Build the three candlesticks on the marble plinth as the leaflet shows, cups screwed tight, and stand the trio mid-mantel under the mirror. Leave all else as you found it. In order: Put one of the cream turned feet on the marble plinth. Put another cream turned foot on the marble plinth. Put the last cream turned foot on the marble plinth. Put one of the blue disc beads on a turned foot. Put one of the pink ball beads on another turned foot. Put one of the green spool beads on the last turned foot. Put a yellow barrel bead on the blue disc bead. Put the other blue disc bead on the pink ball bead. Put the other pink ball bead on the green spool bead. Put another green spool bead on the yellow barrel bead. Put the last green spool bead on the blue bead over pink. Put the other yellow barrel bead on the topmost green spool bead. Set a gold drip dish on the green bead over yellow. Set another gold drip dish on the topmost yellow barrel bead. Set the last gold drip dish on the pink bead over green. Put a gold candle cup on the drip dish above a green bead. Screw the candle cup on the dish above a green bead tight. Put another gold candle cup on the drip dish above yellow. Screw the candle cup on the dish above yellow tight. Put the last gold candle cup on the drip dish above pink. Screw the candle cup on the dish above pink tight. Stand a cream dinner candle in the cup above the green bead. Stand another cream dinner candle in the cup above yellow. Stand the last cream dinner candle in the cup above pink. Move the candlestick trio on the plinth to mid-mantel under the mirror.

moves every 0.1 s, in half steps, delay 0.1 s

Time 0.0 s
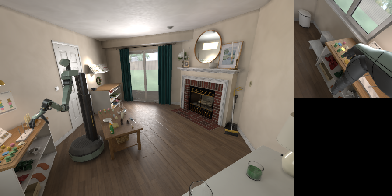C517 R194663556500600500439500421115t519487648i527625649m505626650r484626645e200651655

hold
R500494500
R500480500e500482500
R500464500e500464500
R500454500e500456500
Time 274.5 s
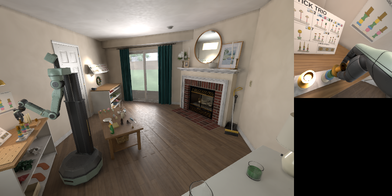C517 R098664596500600501403500524017t519531649i521580650m508554584r486550574e197655607

Rt486503500i513497500
Rt483508500i516492500
Rt487510500i512491500
Rt497511500i503490499
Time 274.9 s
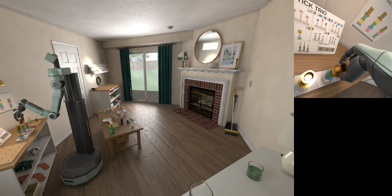C517 R098664596500600501403500524015t505532649i535579650m508554584r486550574e197655607

Rt507514499i495487497
Rt513515498i492485495
Rt514509500i493489497
Rt514508499i493489496
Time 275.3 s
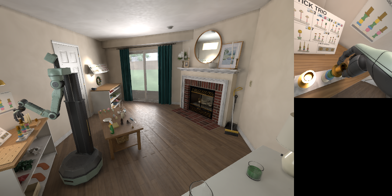C517 R098664596500600501403500524000t502542649i537570650m508554584r486550574e197655607

Rt514509499i493489496
Rt514511498i493489495
Rt514512497i492488495
Rt515513496i493488495
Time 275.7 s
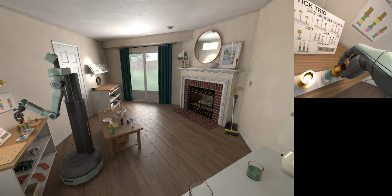C517 R097664596500600501403500524007t507538650i533573651m508554584r486550574e197655607

Rt515514495i494486495
Rt513516495i495485495
Rt511517495i496485495
Rt504500500i496502500
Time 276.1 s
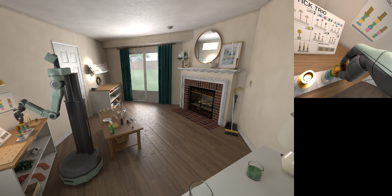C517 R097664596500600501403500524013t516533649i524577651m508554584r486550574e197655607

Rt502497500i499504500
Rt501496500i500505500
Rt496497499i504503499
Rt489501499i511499499
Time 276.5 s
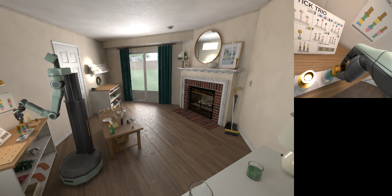C517 R098664596500600501403500524018t520530649i521581650m508554584r486550574e197655607

Rt483506500i515494500
Rt484510500i514491500
Rt493510500i507491500
Rt504513499i498489498
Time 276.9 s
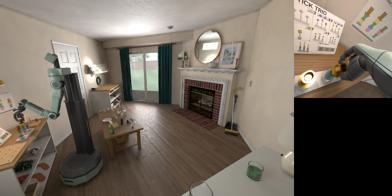C517 R098664596500600501403500524012t502534649i537577650m508554584r486550574e197655607

Rt512515499i493486496
R500500500t512514498i492486495
Rt514509500i493489497
Rt514509499i493489496
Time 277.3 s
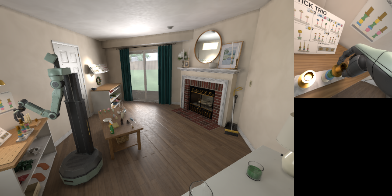C517 R098664596500600501403500524001t503542649i537570650m508554584r486550574e197655607

Rt515510498i493489495
Rt514511497i492488495
Rt514512496i492488495
Rt514514496i493487495
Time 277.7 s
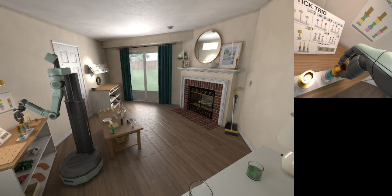C517 R097664596500600501403500524008t508537650i532574650m508554584r486550574e197655607

Rt514516495i495486495
Rt512517495i496485495
Rt510518495
Rt502498499i498503500
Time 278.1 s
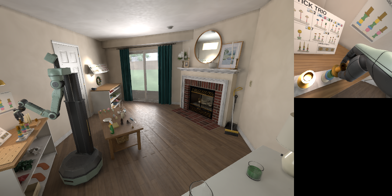C517 R097664596500600501403500524013t517533650i522577650m508554584r486550574e197655607

Rt500496499i500505500
Rt498496500i502505500
Rt492499500i508501500
Rt485504500i514496500
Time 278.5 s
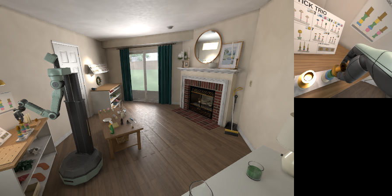C517 R098664596500600501403500524019t519530649i521582650m508554584r486550574e197655607

Rt483509500i516492500
Rt489510500i511491500
Rt500511500i502490499
Rt509514499i494486497
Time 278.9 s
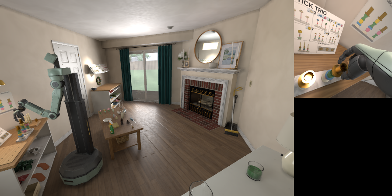C517 R098664596500600501403500524009t500536649i539575650m508554584r486550574e197655607

Rt512515498i491485495
Rt514509499i493489496
Ri493489496
R500500500t514510499i493489496
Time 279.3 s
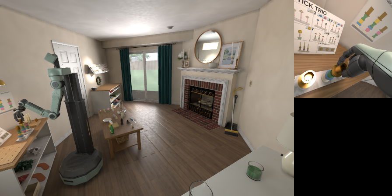C517 R098664596500600501403500524002t503541649i536570650m508554584r486550574e197655607

Rt514511497i493489495
Rt515512496i493489494
Rt515513496i493488495
Rt515515496i493487495
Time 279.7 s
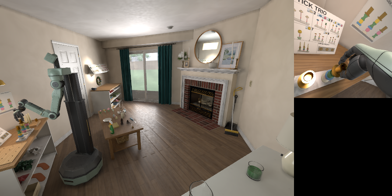C517 R097664596500600501403500524008t509537649i532574650m508554584r486550574e197655607

Rt513516495i494486495
Rt511517495
Rt503499499i497501500
Rt501496499i499504500
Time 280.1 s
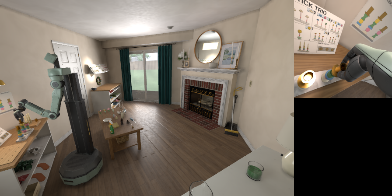C517 R097664596500600501403500524013t518533649i522578650m508554584r486550574e197655607

Ri500505500
Rt495498500i505502500
Rt487502500i512498500
Rt483507500i516493500
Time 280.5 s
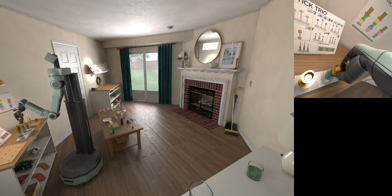C517 R098664596500600501403500524019t518529649i522582650m508554584r486550574e197655607

Rt486509500i514491500
Rt495510500i505491499
Rt505513500i496488498
Rt512515499i492485496
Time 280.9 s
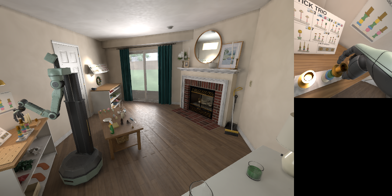C517 R098664596500600501403500524006t500538649i540573650m508554584r486550574e197655607

Rt514510500i493489497
Rt514509499
Rt514509499i493489496
Rt514511498i493489495
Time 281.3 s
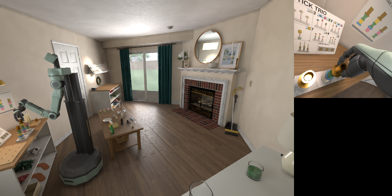C517 R098664596500600501403500524004t505540650i536571651m508554584r486550574e197655607

Rt514512497i492489495
Rt514513496i492488495
Rt514514495i493487494
Rt513516495i494485495
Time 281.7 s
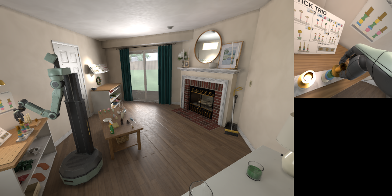C517 R097664596500600501403500524010t511536650i529576651m508554584r486550574e197655607

Rt511517495i496485495
Rt504500500i497501500
Rt501498500i499503500
Rt500496499i500505500
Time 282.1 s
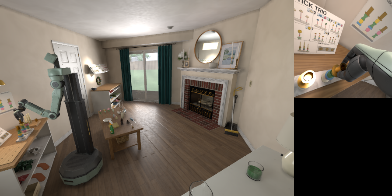C517 R097664596500600501403500524014t519533650i521578650m508554584r486550574e197655607

Rt498497499i503503499
R500500500t491500500i510500500
Rt484505500i515495500
Rt483509500i515491500
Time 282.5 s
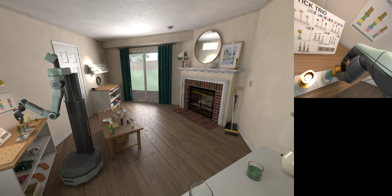C517 R098664596500600501403500524020t516529649i525582650m508554584r486550574e197655607

Rt491510500i509491500
Rt502512500i500489499
Rt510515499i493486497
Rt513515498i492485495
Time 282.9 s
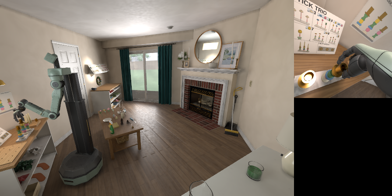C517 R098664596500600501403500524003t501540649i539571650m508554584r486550574e197655607

Rt514509499i493489496
Rt514508499i493489496
Rt514509498i492489495
Rt514511497i492489495
